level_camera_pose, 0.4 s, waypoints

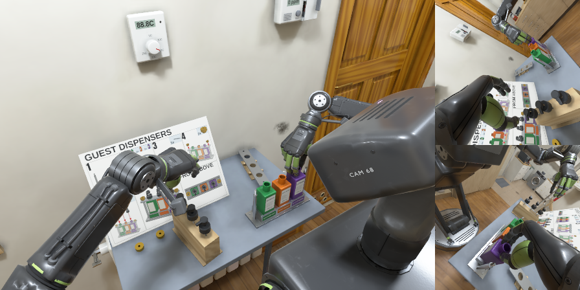R 235 579 667, 1 100 -4, -74 -2 -67, 15, tips 15 31 125, 24 61 126, 7 60 125, -10 43 56, -22 42 51. L -112 476 514, -14 90 41, -68 21 -70, 58, tips 15 -10 124, 24 -83 126, 6 -83 125, -10 -40 66, -21 -39 59. Base. Camera 1625, -2 58 82, 100 4 0
R559645417501600496426498433015t500500500i500500500m500500500r500500500l500500500 L472619379486590541432521430058t500500500i500500500m500500500r500500500l500500500 B500500500

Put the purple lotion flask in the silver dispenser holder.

R559647417501600496426498432000t504520493i498489496m499492497 L472619379486590541432522430058t500501500
